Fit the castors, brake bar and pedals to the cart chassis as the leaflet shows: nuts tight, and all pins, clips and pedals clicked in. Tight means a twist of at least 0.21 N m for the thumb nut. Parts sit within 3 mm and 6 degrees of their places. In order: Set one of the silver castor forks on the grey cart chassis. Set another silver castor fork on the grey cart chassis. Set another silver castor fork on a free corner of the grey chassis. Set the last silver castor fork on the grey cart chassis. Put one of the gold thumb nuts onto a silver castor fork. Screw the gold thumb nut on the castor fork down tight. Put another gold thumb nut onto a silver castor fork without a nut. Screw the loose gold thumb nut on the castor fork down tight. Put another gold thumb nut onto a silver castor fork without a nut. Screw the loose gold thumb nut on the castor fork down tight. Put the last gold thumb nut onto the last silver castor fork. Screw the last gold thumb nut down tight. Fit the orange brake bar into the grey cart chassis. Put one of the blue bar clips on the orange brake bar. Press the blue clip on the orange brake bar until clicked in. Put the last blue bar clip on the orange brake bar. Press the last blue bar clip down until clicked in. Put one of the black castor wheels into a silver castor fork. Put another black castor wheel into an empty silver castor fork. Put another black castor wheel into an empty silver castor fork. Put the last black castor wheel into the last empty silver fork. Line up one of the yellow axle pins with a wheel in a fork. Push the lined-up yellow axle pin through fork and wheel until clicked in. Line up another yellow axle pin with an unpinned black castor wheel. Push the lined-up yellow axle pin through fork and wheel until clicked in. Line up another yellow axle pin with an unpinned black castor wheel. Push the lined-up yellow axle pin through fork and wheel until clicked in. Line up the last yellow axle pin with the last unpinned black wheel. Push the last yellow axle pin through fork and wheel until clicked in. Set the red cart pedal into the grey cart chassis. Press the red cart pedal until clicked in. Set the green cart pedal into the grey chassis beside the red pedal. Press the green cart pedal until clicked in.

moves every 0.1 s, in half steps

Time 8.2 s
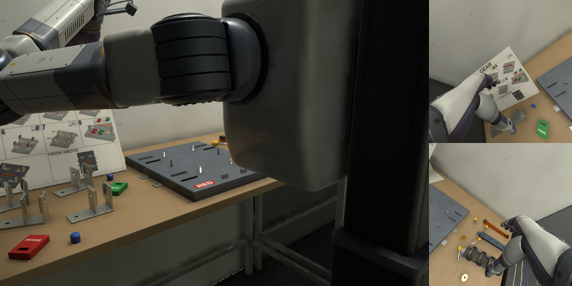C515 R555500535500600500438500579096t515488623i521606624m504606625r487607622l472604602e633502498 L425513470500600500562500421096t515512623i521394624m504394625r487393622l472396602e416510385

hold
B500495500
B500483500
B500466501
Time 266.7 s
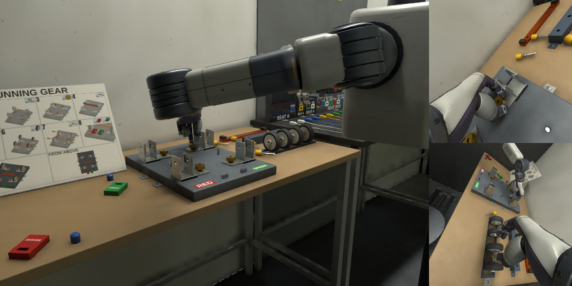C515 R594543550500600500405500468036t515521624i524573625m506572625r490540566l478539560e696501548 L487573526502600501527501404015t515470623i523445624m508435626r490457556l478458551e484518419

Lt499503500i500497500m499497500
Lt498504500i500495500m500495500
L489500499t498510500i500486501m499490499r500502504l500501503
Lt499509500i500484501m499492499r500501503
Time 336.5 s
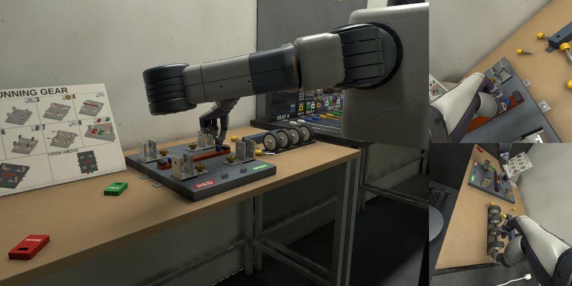C515 R610541557500600500402500480040t515519624i524574626m506574625r490540566l478539559e708501536 L506567510500600500562500422000t515464624i517449625m507456574r490460566l478461560e482516416

Lt500496500i500501500
Lt500496500
L500498500t500495500
Lt501493498i501506498
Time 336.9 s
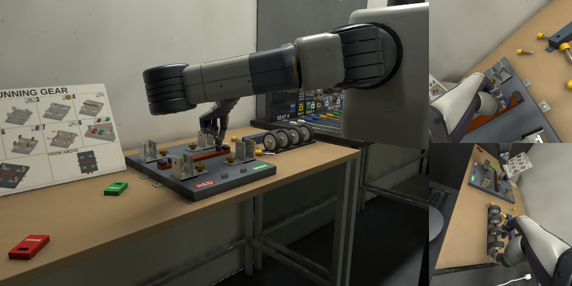C515 R610541557500600500402500480040t515519624i524574626m506574625r490540566l478539559e708501536 L506567510500600500562500422000t515461625i517448626m507456574r490460566l478461560e482516416

Lt502476490i504523489m500500497r500499498l501500498
Lt501485494i502516494r500500497l501499497
L500502500t501495498i501506498m500500497r500500497
L500508500t501498499i501504499m500500497r500500497l501500497
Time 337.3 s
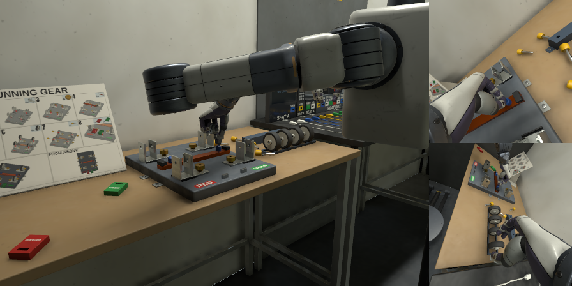C515 R610541557500600500402500480040t515519624i524574626m506574625r490540566l478539559e708501536 L506566510500600500562500422000t514459624i517449625m507456571r490460563l479460557e482516416

L498514499i501504499m500500497r500500497l500500498
L500516500m500500497l500500498
L500516500t501493497i501507497r500499499
L501520498m500500501r500499501l500500501
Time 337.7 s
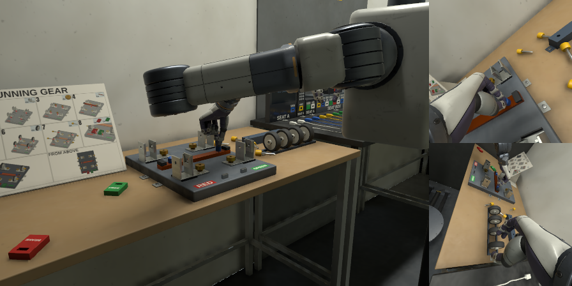C515 R610541557500600500402500480040t515519624i524574626m506574625r490540566l478539559e708501536 L506568510500600501562501422000t514461624i517450625m507456568r490460560l479460555e483517416

L499524497t501492498
L500528496m500500502r500500502l500500502
L500528496t502492498i501507498m500500502
hold
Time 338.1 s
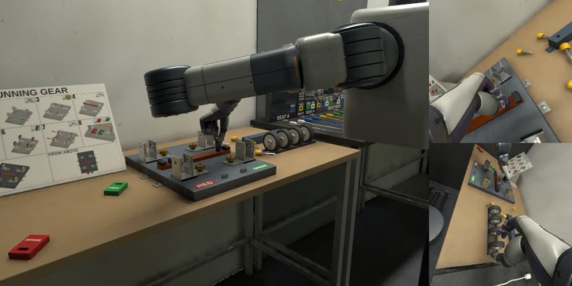C515 R610541557500600500402500480040t515519624i524574626m506574625r490540566l478539559e708501536 L507568511499600502562502422000t514459624i517449625m507456570r490459562l478460557e483517416

hold
L497528496i501508497
hold
hold
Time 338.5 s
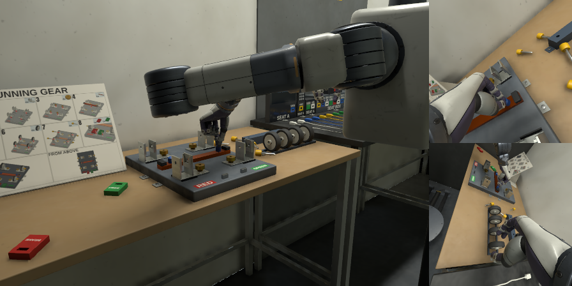C515 R610541557500600500402500480040t515519624i524574626m506574625r490540566l478539559e708501536 L507568511500600502562502422000t514459624i517449625m507456571r490459563l478460557e483517416

L499510497t502496499i501505498r500500501
L502480501498500499500t502505500i500495500m500500502r500500502l500500501e496480503
L520454513500500500500t501514500i498485500m500500503l501501502
L548432530t501516500i498483500r500500502l501501503
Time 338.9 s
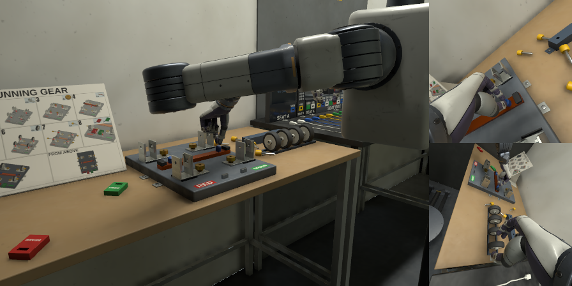C515 R609541557500600500402500480040t515519624i524574626m506574625r490540566l478539559e708501536 L507564511500600501562501422000t515464624i516444625m507456573r490459564l478460558e482514418

L579432544l500500502
L593436554r500500501l500500501
L591448555497500501500e534474597
L582458550i500499500e538470590
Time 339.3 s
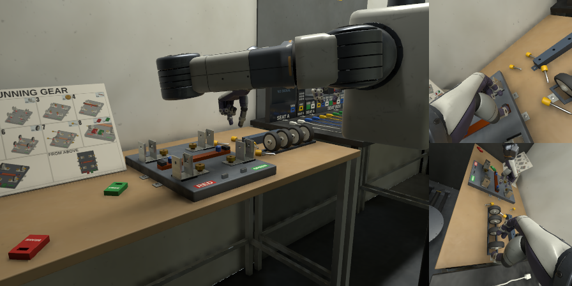C515 R610541557500600500402500480040t515519624i524574626m506574625r490540566l478539559e708501536 L524552521500600501562501422017t515476624i515431625m507456574r490459566l479461560e487509435

L565470539498502499500
L547484527
L526492516
hold
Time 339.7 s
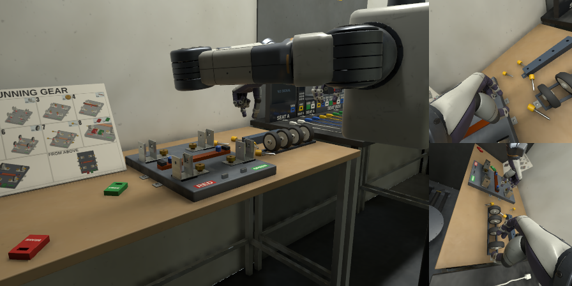C515 R610541557500600500402500480040t515519624i524574626m506574625r490540566l478539559e708501536 L534548527500600500561500421018t515476624i515431625m507456574r490459566l479461560e493506445

L502500501
hold
hold
Li500499500
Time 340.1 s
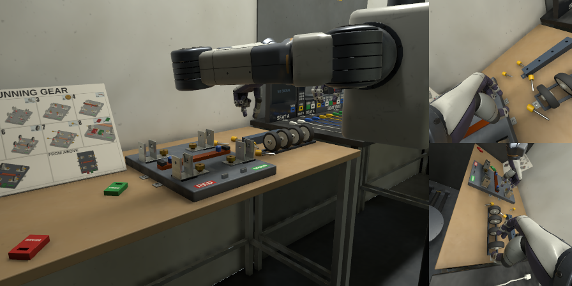C515 R610541557500600500402500480040t515519624i524574626m506574625r490540566l478539559e708501536 L534548527500600500561500421018t515476624i515431625m507456574r490459566l479461560e493506446

Lt500504501i501493501m499500505
Lt499516502i500482502m498495524
Lt500528501i506471501m498471545
Lt500531498i505474498m500447544
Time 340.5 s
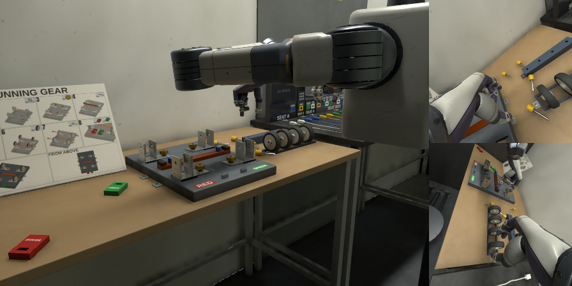C515 R610541557500600500402500480040t515519624i524574626m506574625r490540566l478539559e708501536 L534548527500600500561500421057t515497626i519406627m506443610r490459566l479461560e493506446

Li503482496m502448526
Li504492498m501463507
Lm501483500
hold
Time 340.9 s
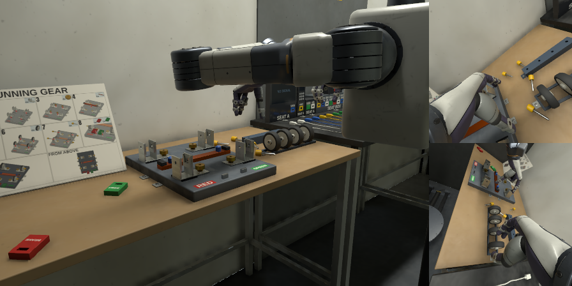C515 R610541557500600500402500480040t515519624i524574626m506574625r490540566l478539559e708501536 L534548527500600500561500421096t515512623i523395625m507395626r490459566l479461560e493507445

hold
hold
L511500508t500496501i500503501m500502500
L526502516t500494501i500506501m500505500
L550520529i500506501
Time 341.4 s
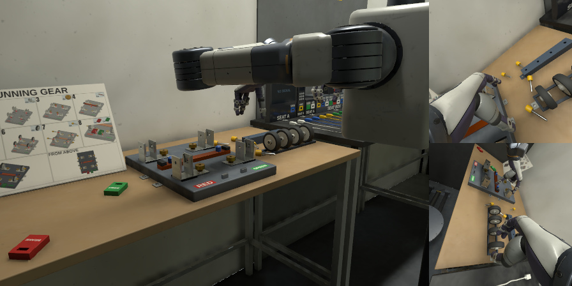C515 R610541557500600500402500480040t515519624i524574626m506574625r490540566l478539559e708501536 L536548528500600500561500421096t515508624i524398625m507396625r490459566l479461560e494507448

L567540540500498500500t500498500i500502500m499500500
L581560548t500491502i500503501m500504501l500500499
L579564547t500500501i500501500m500502500l501500500e561526564
L561554535t500501500i500501500l501500500e548522546
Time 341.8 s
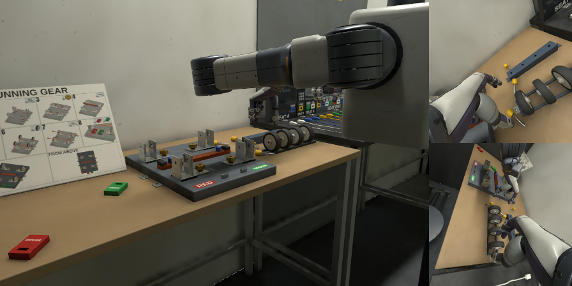C515 R610541557500600500402500480040t515519624i524574626m506574625r490540566l478539559e708501536 L551558536500600500562500422086t515502625i524402626m506400626r490459566l479461559e505512460

L536536521i500499499
L515520510
L507512504i500499500
hold
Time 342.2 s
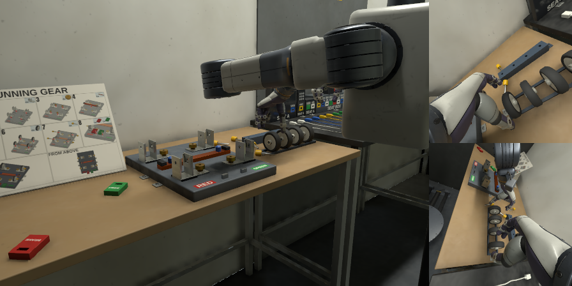C515 R610541557500600500402500480040t515519624i524574626m506574625r490540566l478539559e708501536 L555563539500600500562500422090t515505625i524401625m506400625r490459566l479461559e509514463

hold
hold
hold
L500510500
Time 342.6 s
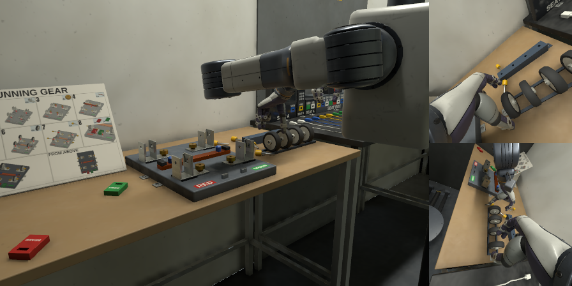C515 R610541557500600500402500480040t515519624i524574626m506574625r490540566l478539559e708501536 L556563539500600500562500422090t515506625i524401626m506400625r490459566l479461559e509515463

L500524500
L500540500
L500548500500502500500
L500546500
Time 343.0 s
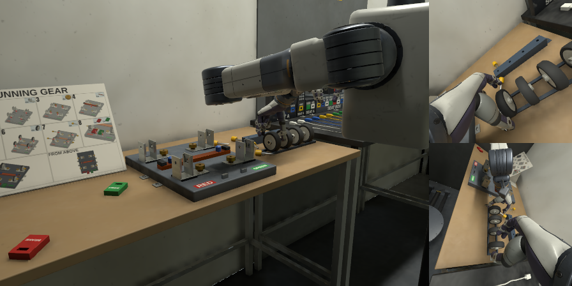C515 R610541557500600500402500480040t515519624i524574626m506574625r490540566l478539559e708501536 L556571539500600500562500421090t515506625i524401626m506400625r490459566l479461559e509518463

L500536500e505530496
L500522500e506528497
L500514500e506526497
L500506500e504516497
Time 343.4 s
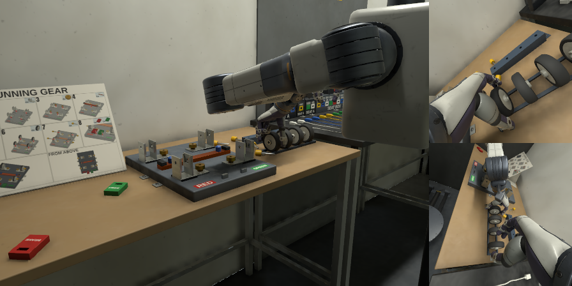C515 R610541557500600500402500480040t515519624i524574626m506574625r490540566l478539559e708501536 L556575540500600500561500421090t515506625i524401626m506400625r490459566l479461559e510524462

L500504500
hold
hold
Lt500495500i500504500m500505500
hold
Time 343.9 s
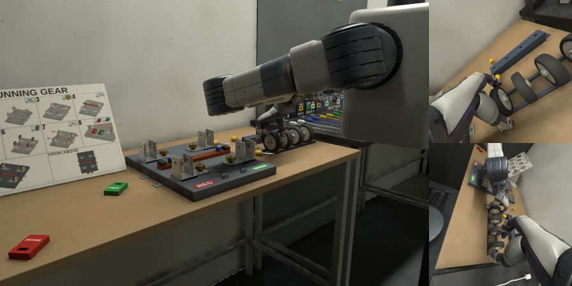C515 R610541557500600500402500480040t515519624i524574626m506574625r490540566l478539559e708501536 L556575540500600500561500421085t515503625i524403626m506403625r490459566l479461559e510525462

Li500504500m500505500
Lt500496500i500504500m500505500
Lt500496500i500504500m500505500
Lt500496500i500504500m500505500
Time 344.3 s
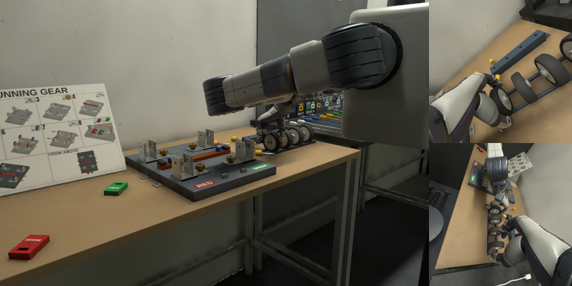C515 R610541557500600500402500480040t515519624i524574626m506574625r490540566l478539559e708501536 L556575540500600500561500421075t515498625i524408626m506409625r490459566l479461559e510525462

Lt500496500i500504500m500505500
Lt500501500i500504500m500505500
Li500504500m500500499
Li500504500m500499500
Li500499500
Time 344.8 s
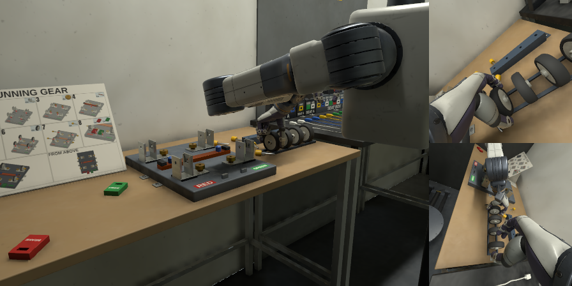C515 R610541557500600500402500480040t515519624i524574626m506574625r490540566l478539559e708501536 L556575540500600500561500421073t515499625i524412626m506410625r490459566l479461559e510525462

Lt500494500i500502500m500504500l500500499
Lt500486500i499505500m500508499r500500497l500500498
Lt501482500i499509500m500510499l500500497
L500488500
